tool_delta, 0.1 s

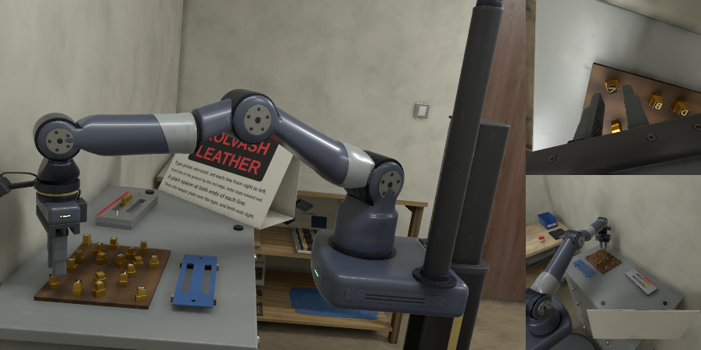R -316 377 751, 0 100 0, -57 0 82, 26. Base. Camera 1379, 3 23 97, 99 -11 0

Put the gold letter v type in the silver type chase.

R500501512500500500492 B500500500
